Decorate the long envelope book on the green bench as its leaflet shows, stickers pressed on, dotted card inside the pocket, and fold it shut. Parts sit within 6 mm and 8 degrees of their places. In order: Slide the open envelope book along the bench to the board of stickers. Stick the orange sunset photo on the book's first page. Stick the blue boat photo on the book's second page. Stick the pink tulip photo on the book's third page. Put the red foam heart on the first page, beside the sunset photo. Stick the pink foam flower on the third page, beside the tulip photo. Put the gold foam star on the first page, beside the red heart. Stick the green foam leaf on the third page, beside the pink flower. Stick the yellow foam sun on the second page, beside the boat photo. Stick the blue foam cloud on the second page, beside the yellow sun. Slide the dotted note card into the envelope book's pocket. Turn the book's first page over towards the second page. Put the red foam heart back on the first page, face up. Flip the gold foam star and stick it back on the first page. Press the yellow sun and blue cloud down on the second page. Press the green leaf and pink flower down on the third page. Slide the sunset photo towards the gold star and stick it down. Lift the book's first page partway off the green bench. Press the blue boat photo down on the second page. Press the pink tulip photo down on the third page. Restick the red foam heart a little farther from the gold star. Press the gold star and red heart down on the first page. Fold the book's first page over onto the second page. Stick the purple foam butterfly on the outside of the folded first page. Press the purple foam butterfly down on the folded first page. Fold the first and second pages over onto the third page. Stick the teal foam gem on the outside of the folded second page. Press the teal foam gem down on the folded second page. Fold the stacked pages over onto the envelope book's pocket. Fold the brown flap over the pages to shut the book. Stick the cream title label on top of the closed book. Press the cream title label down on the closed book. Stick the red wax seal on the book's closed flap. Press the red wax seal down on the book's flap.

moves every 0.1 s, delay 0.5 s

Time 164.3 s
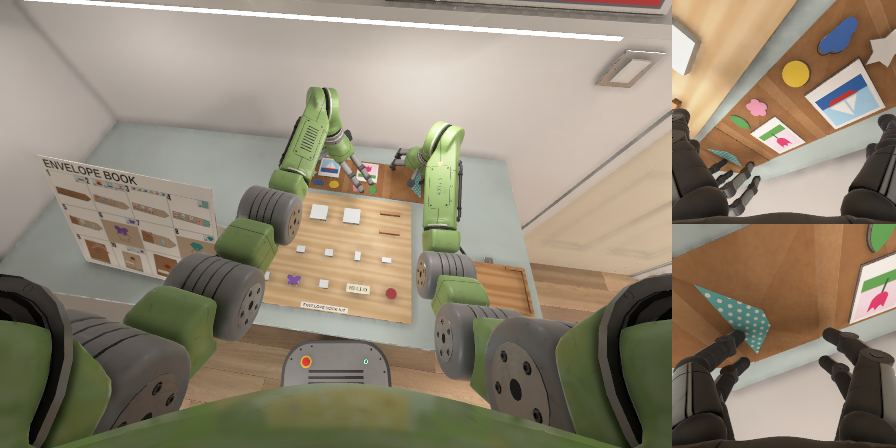C560 R559661393498589545411478540087t518449647i518551646m482551646r482449647e553625291 L507657389527596506443511581126t518600628i518399629m482398629r482602629e469600311 E500560

L503503504501483500500
L502504505501481501500
L501504505501481501500
L500504506502481501500
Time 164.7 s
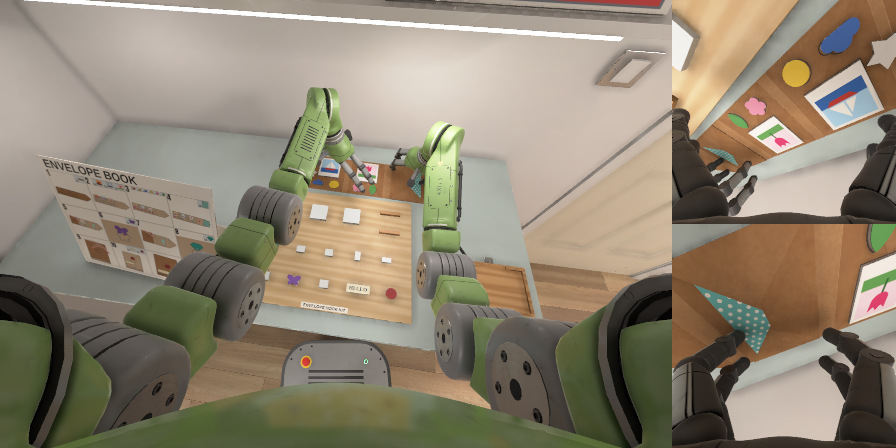C560 R559661393498589545411478540087t518449647i518551646m482551646r482449647e553625291 L507658390527596507439511578126t518600627i518399629m482398629r482602629e469600311 E500560

L499504507502482500500
L497504508501482500500
L496503508501481501500
L495503508501481501500
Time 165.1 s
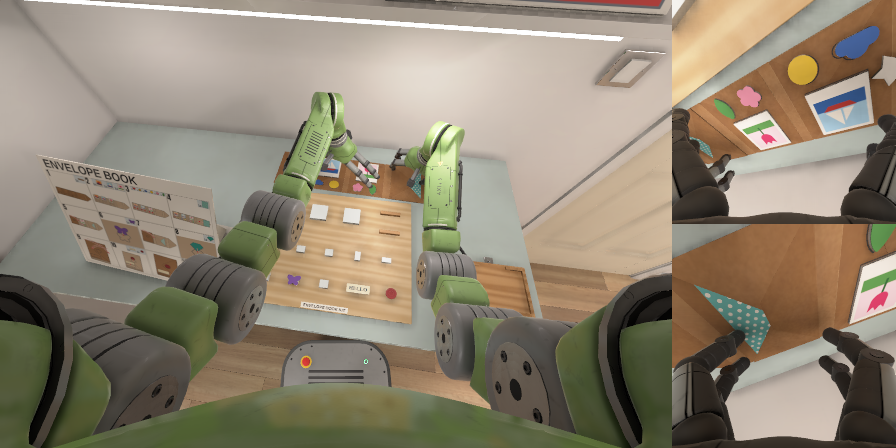C560 R559661393498589545411478540087t518449647i518551646m482551646r482449647e553625291 L508659392523596514421510561126t518600627i518399629m482398629r482602629e470602310 E500560

L495502508502482501500
L495503506501484501500
L496503504501487501500
Rt501498500 L497507503501493500500
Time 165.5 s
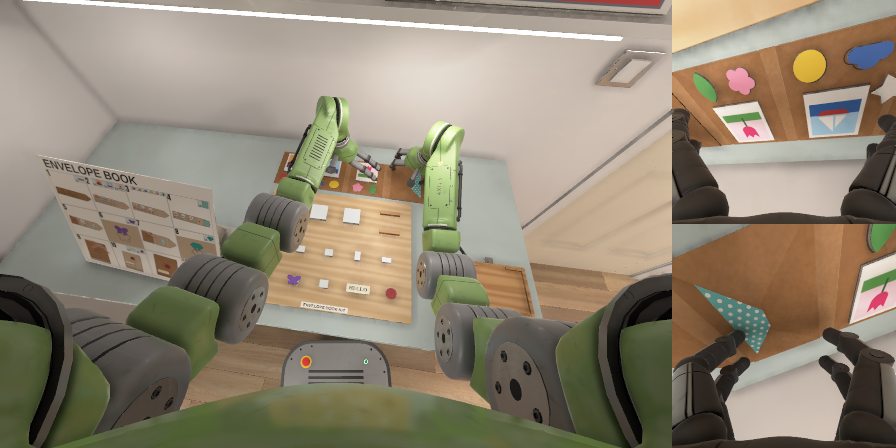C560 R559661393498589545411478540087t518449647i518551646m482551646r482449647e553625291 L507661396518596521408509537126t518600627i518399629m482398629r482602629e471603309 E500560

L498510500
L499506500
hold
hold
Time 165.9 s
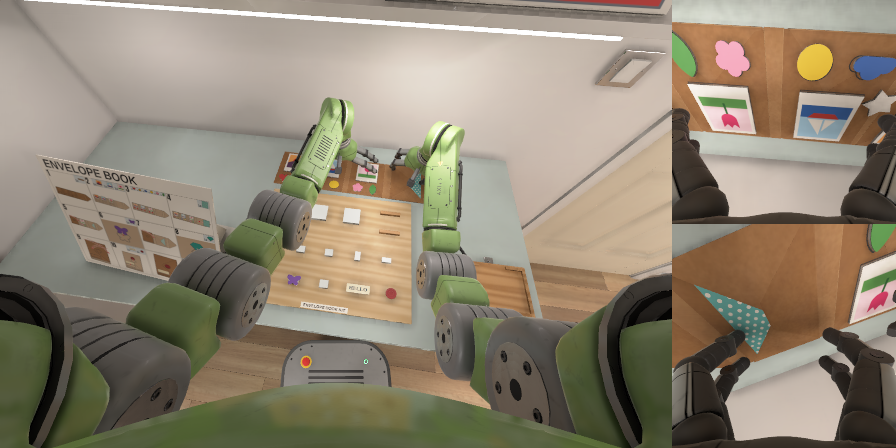C560 R559661393498589545411478540087t518449647i518551646m482551646r482449647e553625291 L505663400509596526401507511126t518600627i518399629m482398629r482602629e473602310 E500560

hold
L500501498
L500503498
L500504498
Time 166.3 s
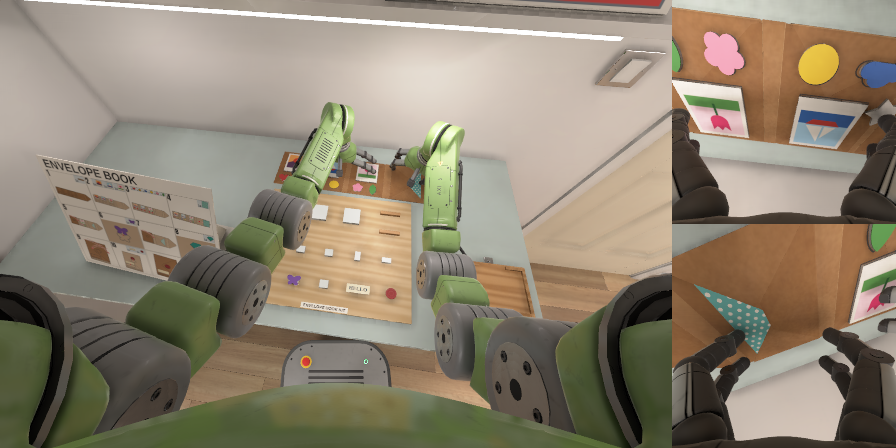C560 R559661393498589545411478540087t519449647i518551646m482551646r482449647e553625291 L505666400509596527401507509126t518600627i518399629m482398629r482602629e473602310 E500560

L500503498
hold
L499501499
Rt500499500 Lt501501500
hold
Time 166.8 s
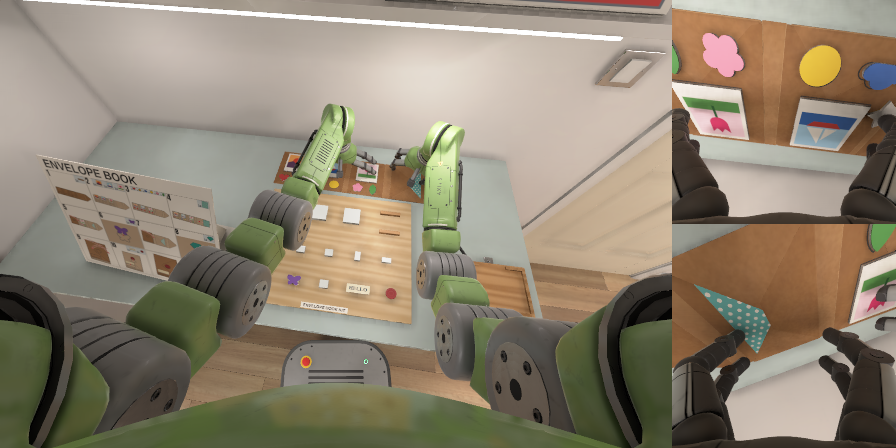C560 R559661393498589545411478540087t519449647i518551646m482551646r482449647e553625291 L505667400509596527401507509126t518600627i518399629m482398629r482602629e473602310 E500560

hold
hold
Lt501499500
hold
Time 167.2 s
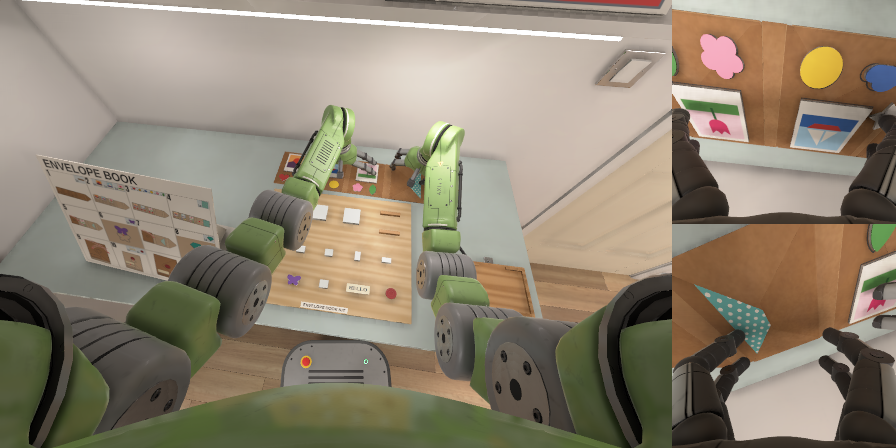C560 R559661393498589545411478540087t519449647i518551646m482551646r482449647e553625291 L505667400509596527401507509126t518601627i518399629m482398629r482602629e473602310 E500560

Rt501498500 L501502498
L502504498t500499500
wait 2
L499501499
L499498499
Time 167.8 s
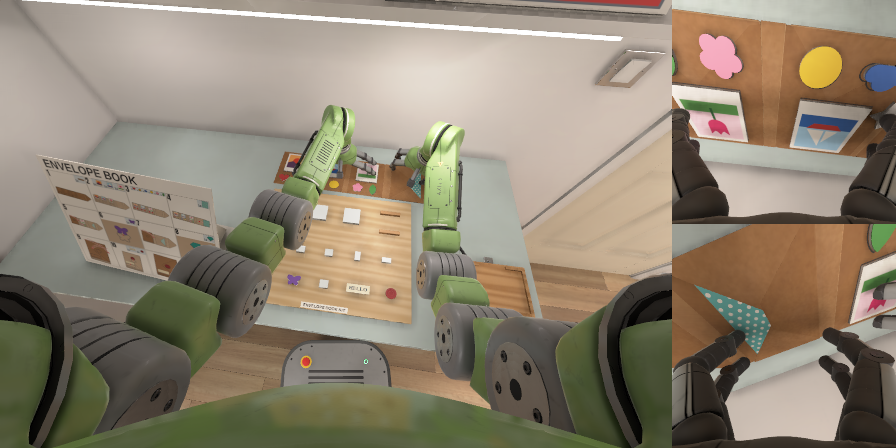C560 R559661393498589545411478540087t518449646i518551646m482551646r482449647e553625291 L505668400509596527401506509126t519601627i518399629m482398629r482602629e473602310 E500560

L499496499500499498500
L498494499t500501500
L497491499
L497489500
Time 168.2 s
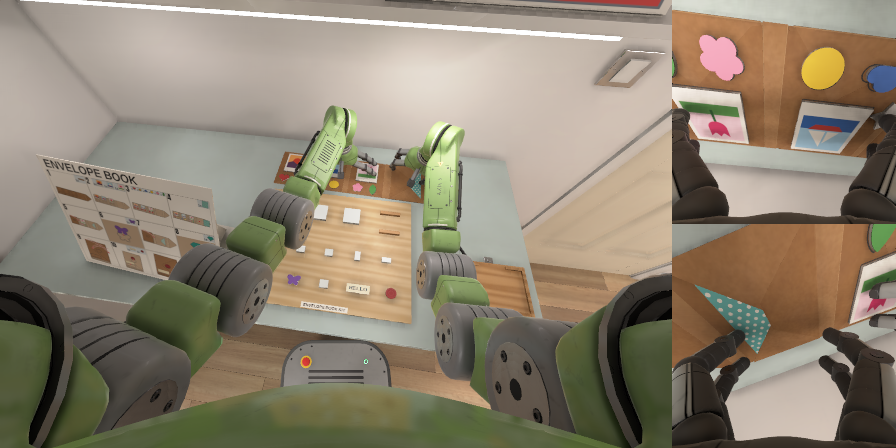C560 R559661393498589545411478540087t519449646i518551646m482551646r482449647e553625291 L505668400507596527401505509126t518601627i518399629m482398629r482602629e474602311 E500560

Rt500498501 L497488500
L497488499
L496487500
L496488500
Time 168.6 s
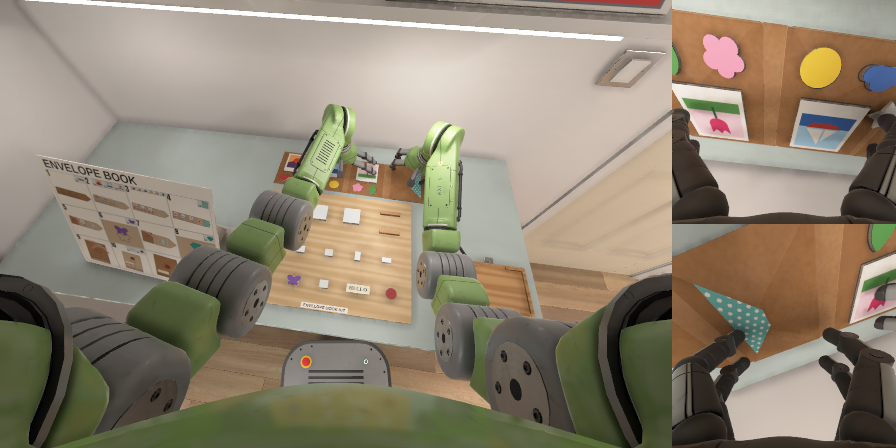C560 R559661393498589545411478540087t519449646i518551646m482551646r482449647e553625291 L505666400509596527401506508126t519601627i518399629m482398629r482602629e473602310 E500560

hold
hold
Rt500498500 L500500499
L500499499
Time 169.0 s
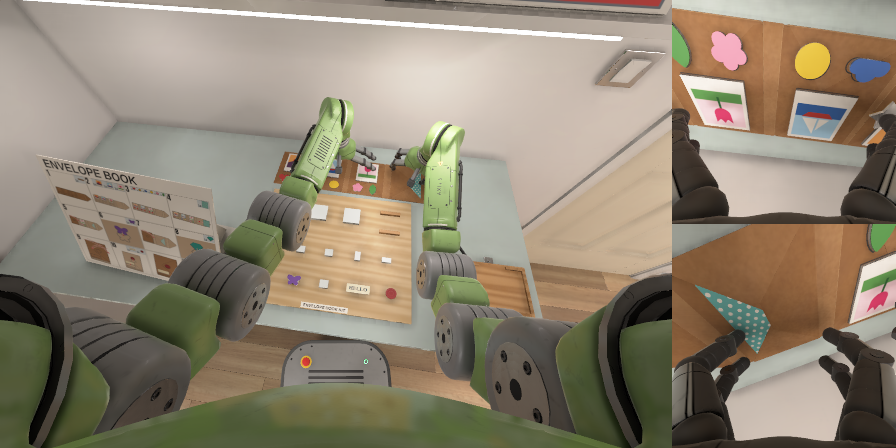C560 R559661393498589545411478540087t518449647i518551646m482551646r482449647e553625291 L504662400509596527401507509126t519601627i518399629m482398629r482602629e473602310 E500560

hold
Lt500496504i500503503m500503503r500496503
Rt501498499 Lt500488510i500512509m500512509r500487509
Lt500478516i500521515m500522515r500478515
Lt500478515i500524514m500524514r500476514
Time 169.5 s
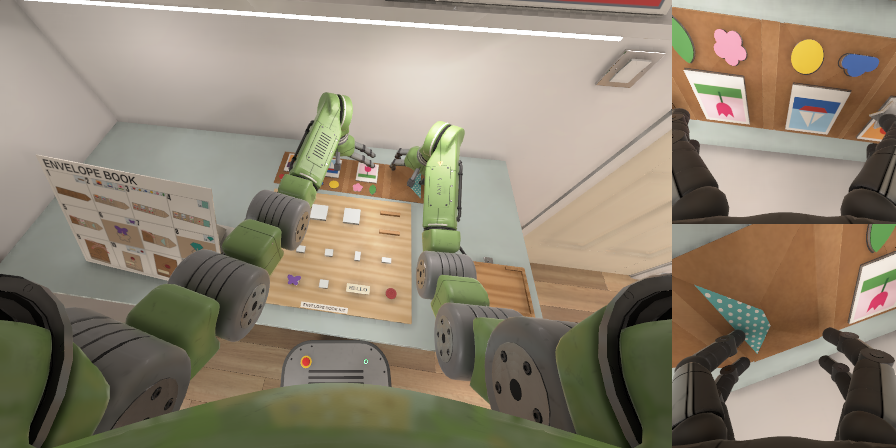C560 R559661393498589545411478540087t518449647i518551646m482551646r482449647e553625291 L503659400509596527401507509126t519601627i518399629m482398629r482602629e472602310 E500560

Lt500484510i500518510m500518510r500483510
hold
Lt500496502
Rt500499501
Lt500499500
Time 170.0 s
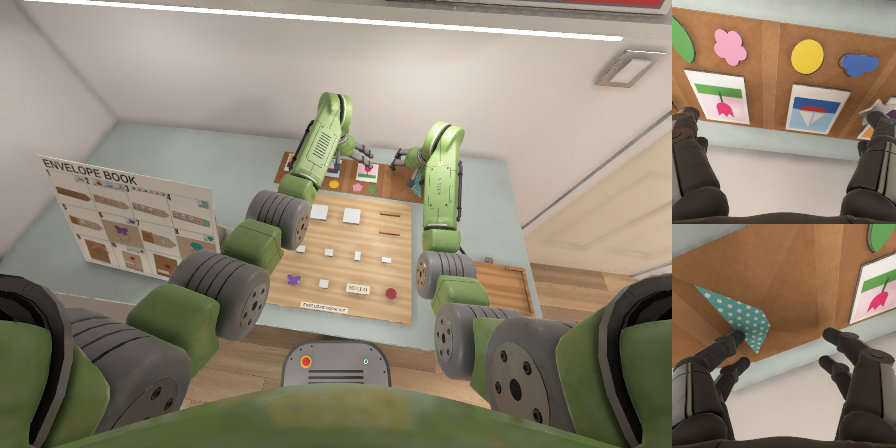C560 R559661393498589545411478540087t518449646i518551646m482551646r482449647e553625291 L503659400509596527401507509126t519590637i518408637m482408637r482591637e472602310 E500560

hold
Lt500498499i500503500m500503500r500497500
L497498499t500493499i500508500m500508500r500491500
L495496500t500489500i500511500m500511500r500488500
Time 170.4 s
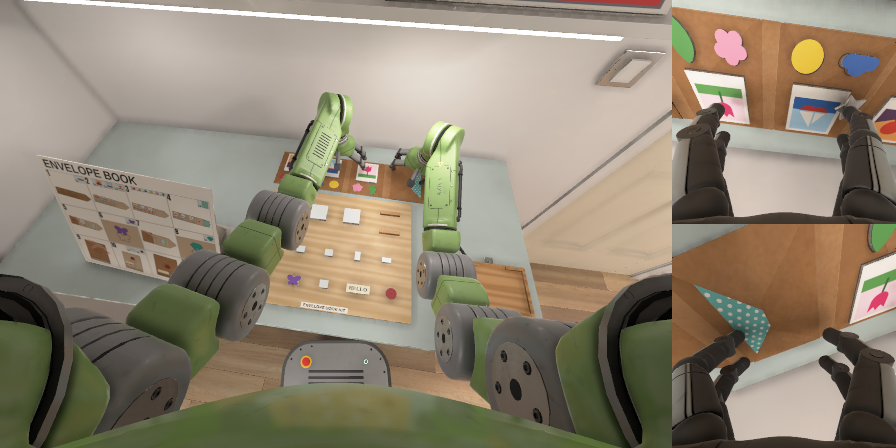C560 R559661393498589545411478540087t519449646i518551646m482551646r482449647e553625291 L503659400509596527401507509126t519573647i518426647m482426647r482575646e472602310 E500560

Rt501498500 L494496500500501500500t500490500i500510500m500511500r500489500
L494497500t500492500i500510499m500510499r500489499
L494497499t500494500i500510500m500510500r500489500
L494497499t500495500i500510500m500511500r500489500
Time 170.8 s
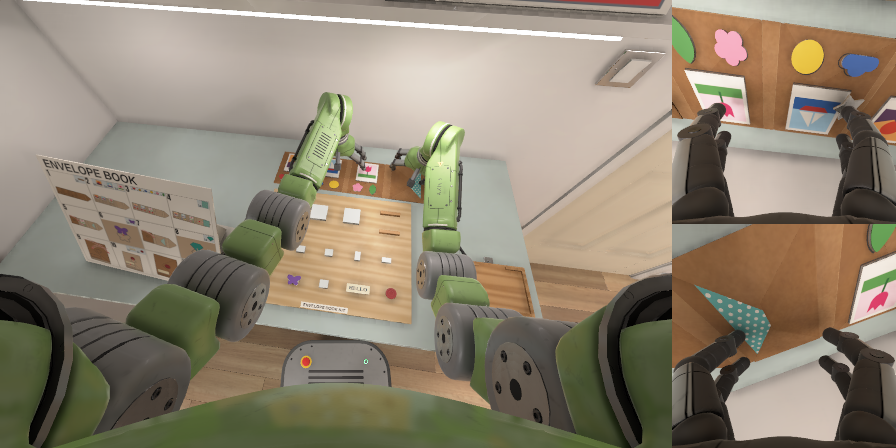C560 R559661393498589545411478540087t518449647i518551646m482551646r482449647e553625291 L503659400509596527401507509126t519572647i518427647m482427647r482574647e472602310 E500560

L494498499t500495500i500511500m500512500r500488500
L494499500t500494500i500511500m500511500r500489500
L495500500501501500500t500492500i500511500m500511500r500489500
L495500499t500492500i500511500m500512500r500488500
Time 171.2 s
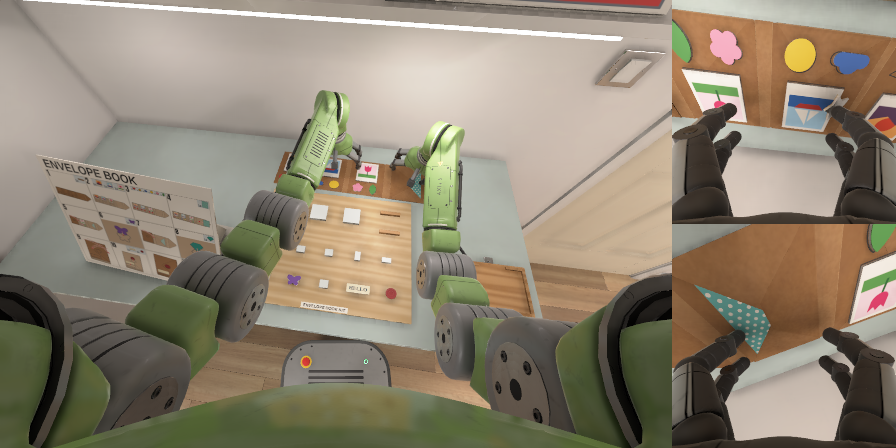C560 R559661393498589545411478540087t518449647i518551646m482551646r482449647e553625291 L501658400509596527401507509103t518559647i518440647m482441647r482559647e471602310 E500560

L494500499t500491500i500511500m500512500r500488500
L494499500t500491500i500512500m500512500r500488500
L494499500t500491500i500512500m500511500r500489500
L494500499t500489500i500506500m500506500r500494500
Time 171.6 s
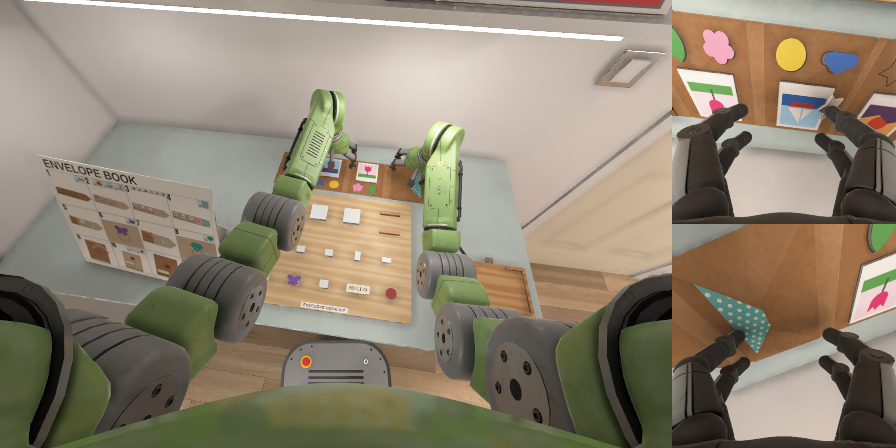C560 R559661393498589545411478540087t519449647i518551646m482551646r482449647e553625291 L499657401509596527401507509083t518553647i518453647m482454647r482545647e470603310 E500560

L494500499t500488500i500506500m500505500r500496500
L495500499500501500500t500499499i500503499m500502499r500498499
L495500499t500500499i500507498m500507498r500493498
L495500499t500500499i500508498m500508498r500491498
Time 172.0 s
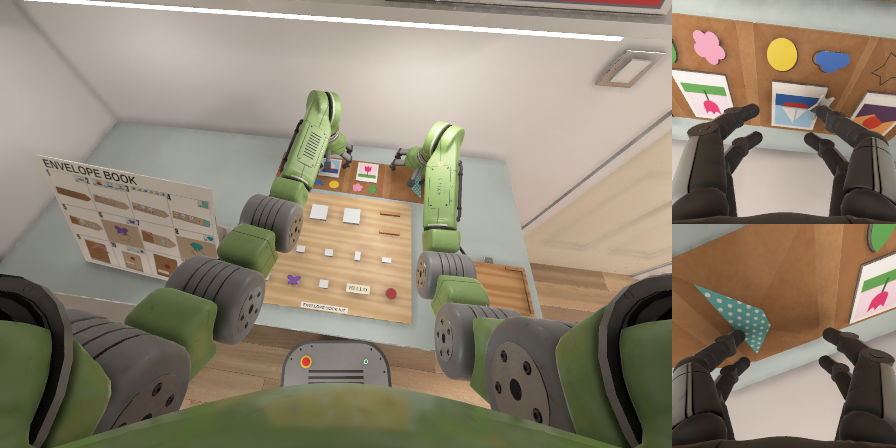C560 R559661393498589545411478540087t519449647i518551646m482551646r482449647e553625291 L496658401509596527401507510060t518542647i518466647m482468647r482532647e469604309 E500560

L494499499t500495499i500509498m500509498r500491498
Rt500499500 L494499500i500507499m500507499r500493499
L494500500t500495500i500506499m500506499r500495499
L495500500t500496500r500495500
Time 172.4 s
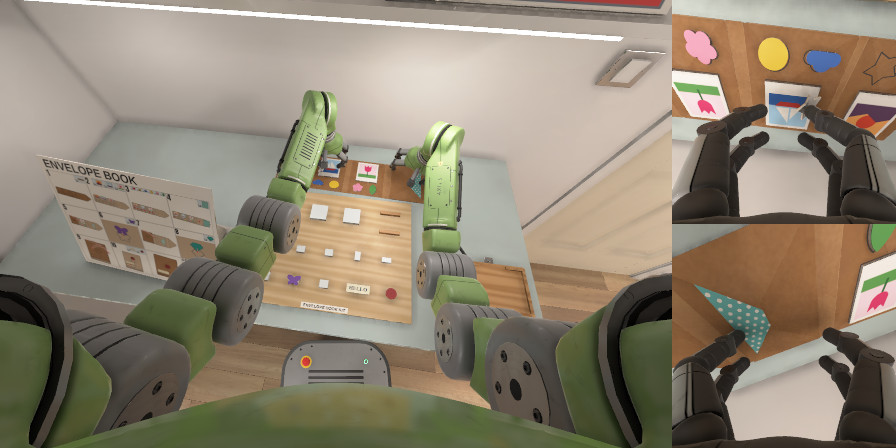C560 R559661393498589545411478540087t519449647i518551646m482551646r482449647e553625291 L494658401510596528401507511041t518531647i518475647m482475646r482524646e467604309 E500560

L495500499501501500500t500497501i500491502m500490502r500510502
L494499499t500498501
L494499499
L495499500t500499501r500505501
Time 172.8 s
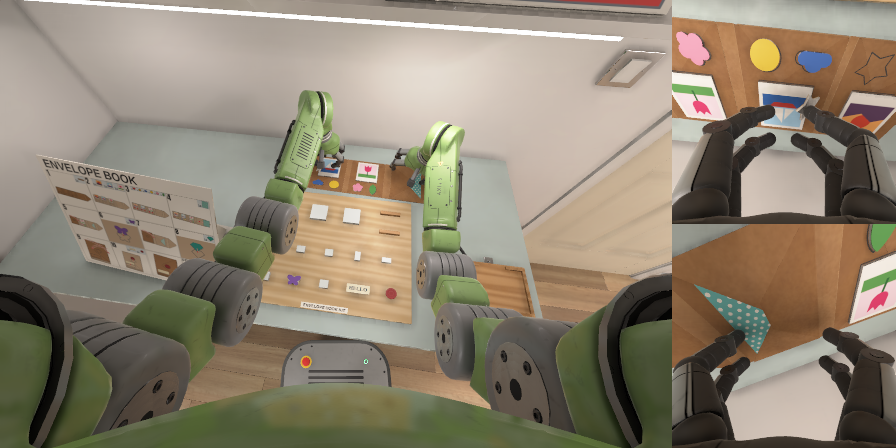C560 R559661393498589545411478540087t519449647i518551646m482551646r482449647e553625291 L492658401510596527401507511029t518528645i518483645m482484645r482516644e466605309 E500560

L495500500
L494499499
L494499499
Rt501499501 L494499500500501500500t500501500
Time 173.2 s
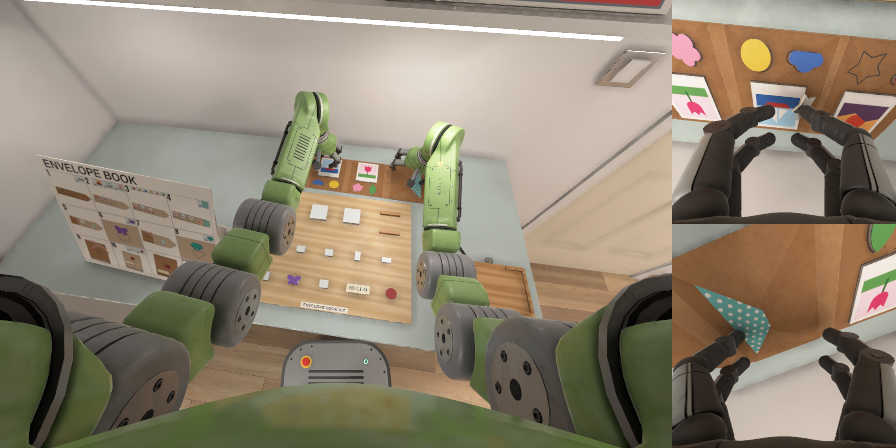C560 R559661393498589545411478540087t518449646i518551646m482551646r482449647e553625291 L490658401510595528401507512029t518524646i518480646m482480646r482519646e465606308 E500560

L495499500
L495499499
L495500499
Rt500498500 L494500500
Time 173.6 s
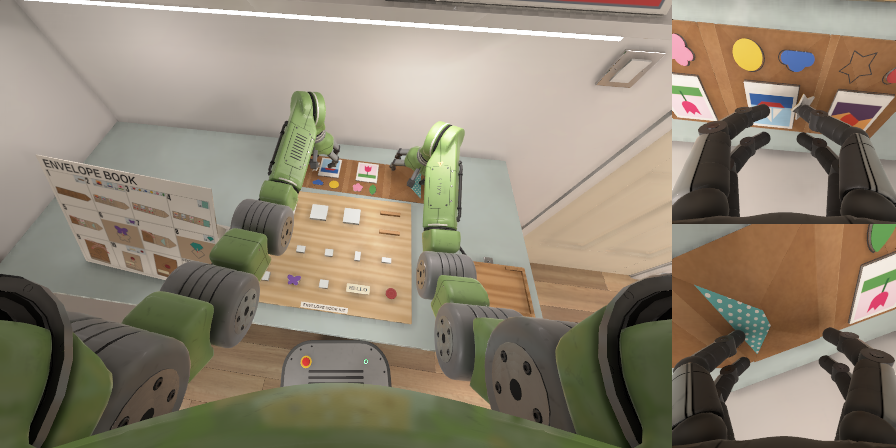C560 R559661393498589545411478540087t518449646i518551646m482551646r482449647e553625291 L487658401510595528401507512031t518523647i518476646m482476646r482524647e464606308 E500560

L494499500
L495499499t500500499
L495499499
L495499499501501500500t500501499
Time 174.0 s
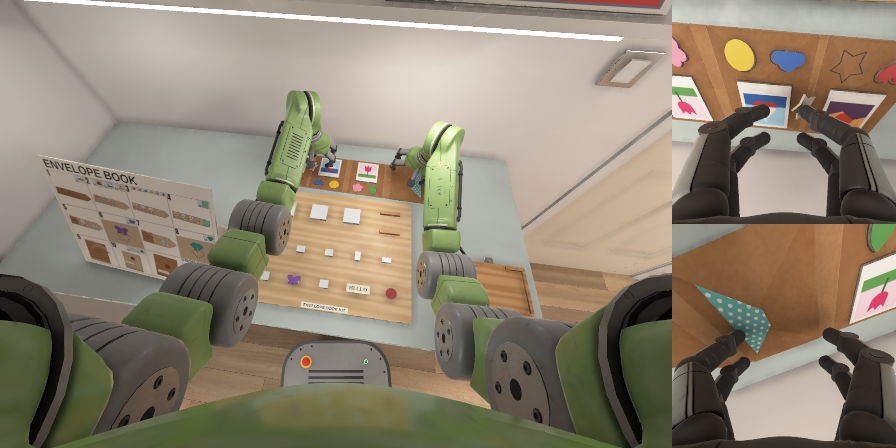C560 R559661393498589545411478540087t519449647i518551646m482551646r482449647e553625291 L485658401510595528401507513032t518524647i518476646m482476646r482524647e463606308 E500560

L496499500
L498500499500500500500
L500499499
hold
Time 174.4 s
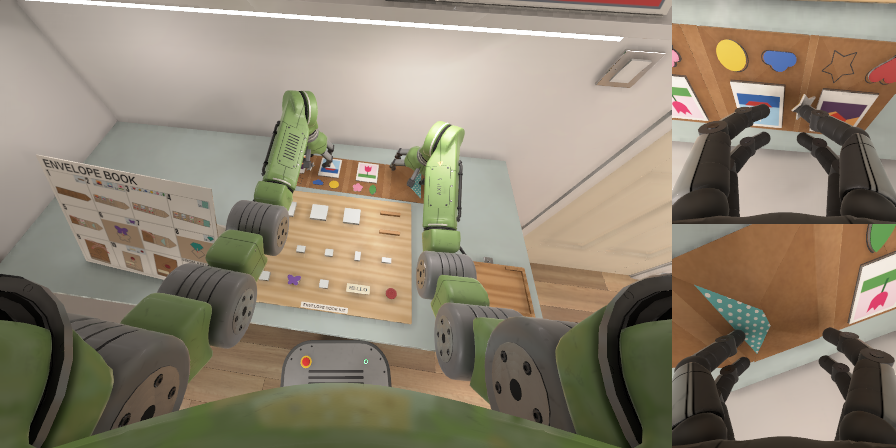C560 R559661393498589545411478540087t518449647i518551646m482551646r482449647e553625291 L483658402510595528401507513032t518524647i518476646m482476646r482524647e462607308 E500560

hold
Rt501499499 Lt500499501
L500502500
L500506502
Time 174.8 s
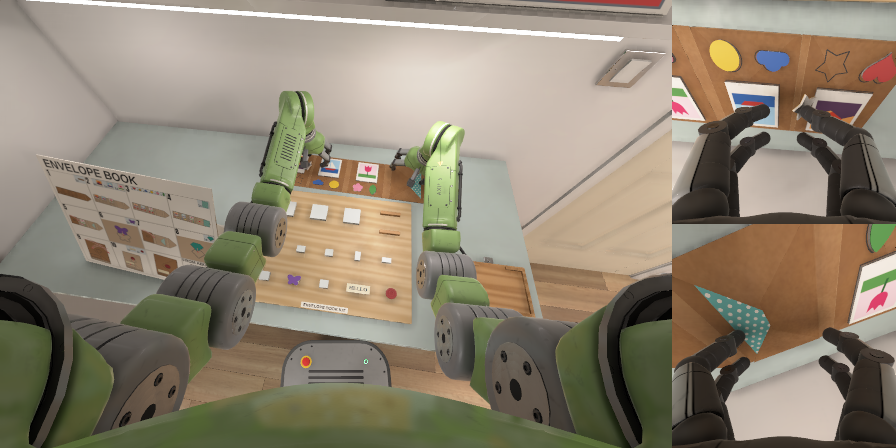C560 R559661393498589545411478540087t518449647i518551646m482551646r482449647e553625291 L481658402511595529401507514033t518525646i518476646m482476646r482524647e461607308 E500560

L500508502
L499508501
Rt501499501 L498505500
L495502500
L493499500
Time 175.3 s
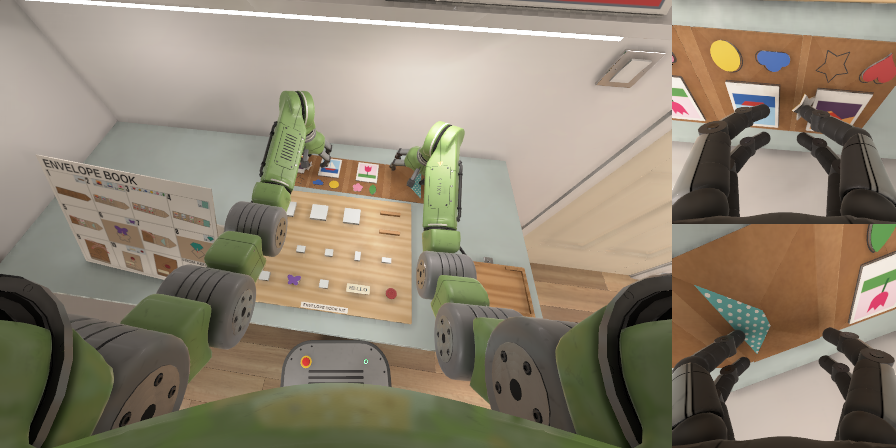C560 R559661393498589545411478540087t518449646i518551646m482551646r482449647e553625291 L482658402510595528401507514032t518525647i518476646m482476646r482524647e461607308 E500560

L492498500
Rt500498500 L492498500t500501500
L491498500
L492498501
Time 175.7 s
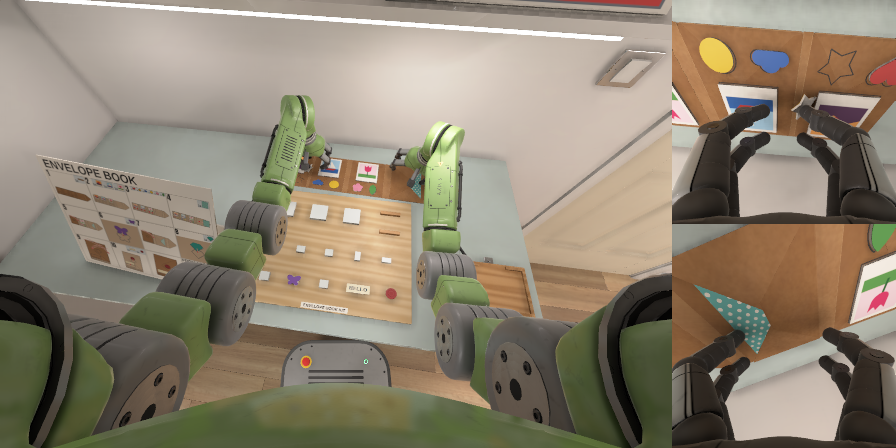C560 R559661393498589545411478540087t519449646i518551646m482551646r482449647e553625290 L481661403510595528401507514032t518524647i518476646m482476646r482524647e461607309 E500560

L492499501
L492500501
L492501500
Rt500499501 L492502500
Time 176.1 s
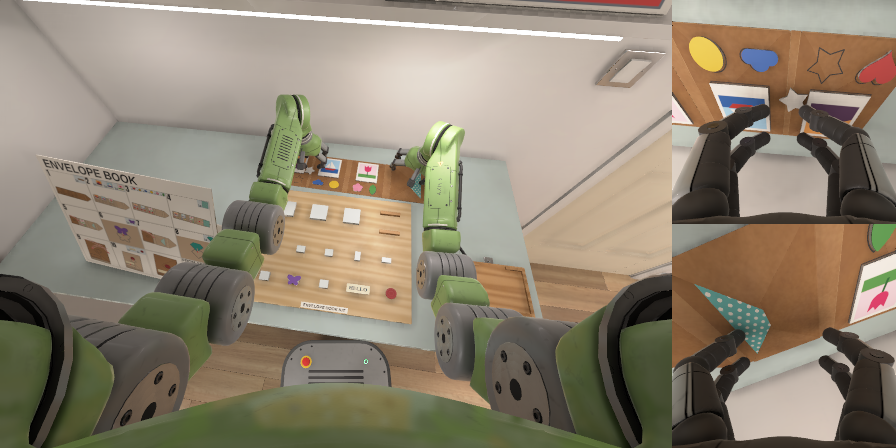C560 R559661393498589545411478540087t519449647i518551646m482551646r482449647e553625291 L478661403510595528401507514032t518524647i518476646m482476646r482524647e459607309 E500560

L491504500
L491504501
L491503501
L491502501
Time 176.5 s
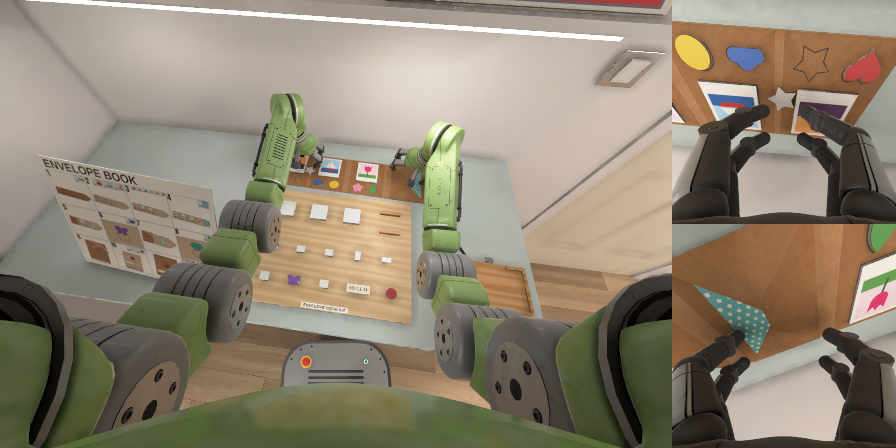C560 R559661393498589545411478540087t518449646i518551646m482551646r482449647e553625291 L475661404511595528401507514032t518524647i518476646m482476646r482524647e458607309 E500560

Rt501499500 L490501501
L490500501
L490500501
L493499500
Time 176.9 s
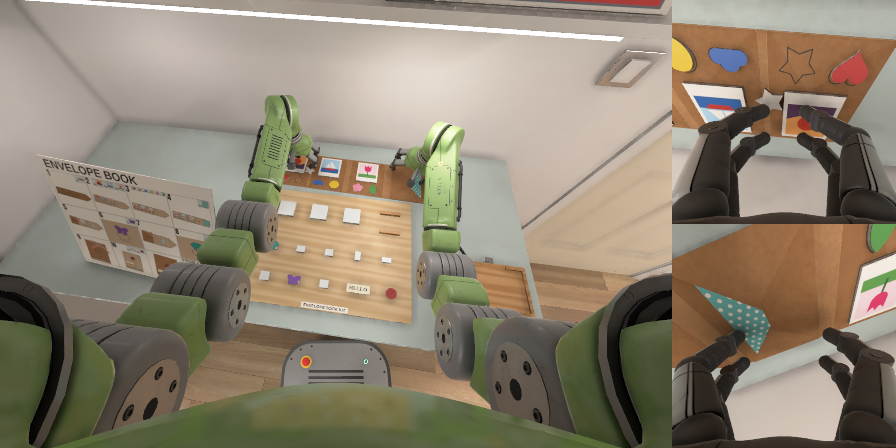C560 R559661393498589545411478540087t518449647i518551646m482551646r482449647e553625291 L471662404510595528401507514032t518524647i518476646m482476646r482524647e456607310 E500560

L496499499
hold
Rt501499499
hold
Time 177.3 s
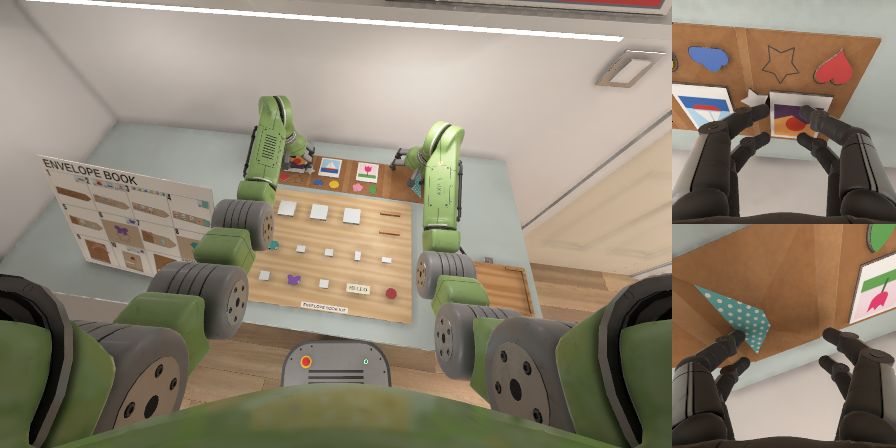C560 R560661393498589545411478540087t518449647i518551646m482551646r482449647e553625291 L467663405511595528401507514032t518524647i518476646m482476646r482524647e455607310 E500560

L503496499t500506500i500494500m500494500r500506500
Rt500499500 L507490498t500511500i500489500m500489500r500511500
L513487497t500515500i500484500m500484500r500516500
Rt500499501 L518490497500501499500t500517500i500482500m500482500r500518500
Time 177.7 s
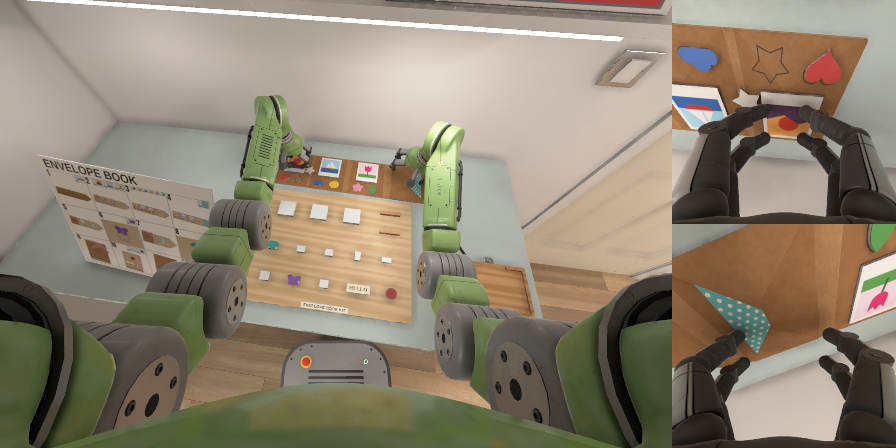C560 R560661393498589545411478540087t519449646i518551646m482551646r482449647e553625291 L465663405510595528401507514032t518524647i518476646m482476646r482524647e454606310 E500560

L521495496499501499500t500514500i500485500m500485500r500514500
L521496496499500499500m500491500
L521497496499500498500
L521497497
L521497497r500501500
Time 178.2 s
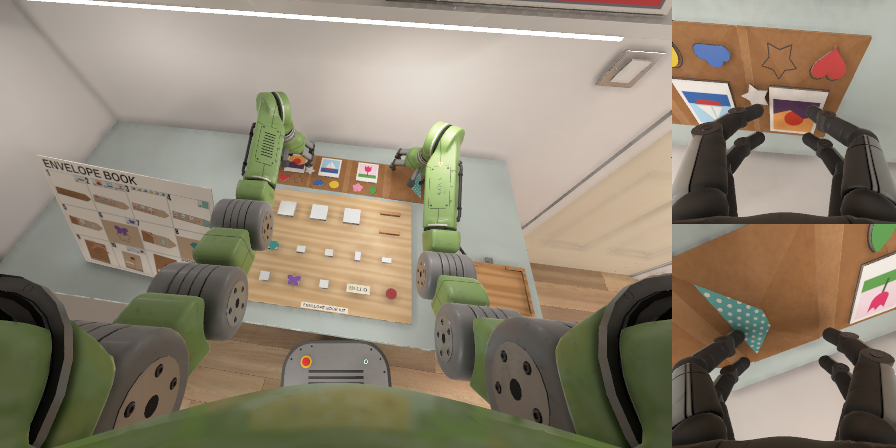C560 R560661393498589545411478540087t518449646i518551646m482551646r482449647e553625290 L468660405510595529401507514052t518534647i518467647m482467646r482534647e455606310 E500560

L521496496499500499500
L519499496
L517503497499501499500
L511508497500501499500
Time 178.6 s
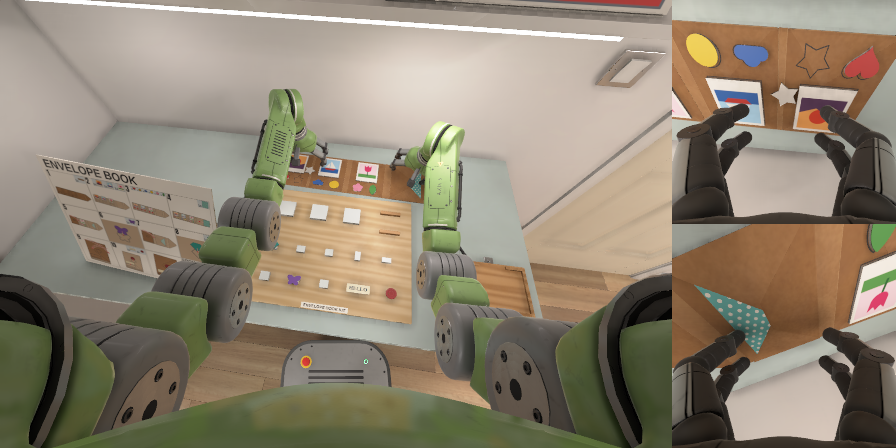C560 R559661393498589545411478540087t518449647i518551646m482551646r482449647e553625291 L477658404512595527401509514079t518548647i518453647m482453647r482547647e458605310 E500560

L505510498
L501510499
hold
hold
